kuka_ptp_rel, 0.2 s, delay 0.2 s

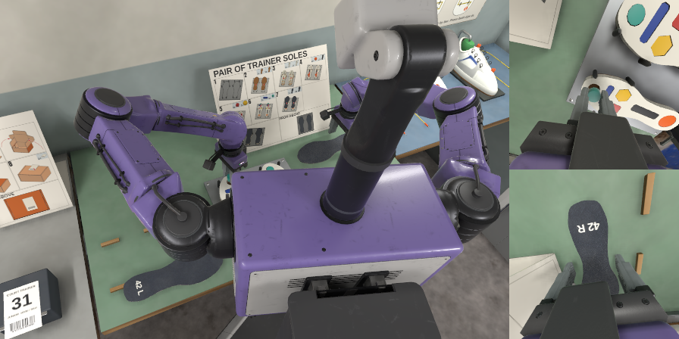R joints 92 30 53 66 89 68 -99, 599 -246 35, 1 0 -100, -93 -36 -1, 76. L joints 102 38 52 111 -73 -69 33, 434 147 68, 0 0 -100, -84 -55 0, 23. Torso joints 823. Base. Camera -231 190 968, 60 -10 -79, -10 -99 5

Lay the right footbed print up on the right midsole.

L: PTP_REL {A1 -0.07, A2 0.01, A3 -0.06, A4 -0.06, A5 -0.09, A6 0.11, A7 -0.08}
L: GRIP(0.0)
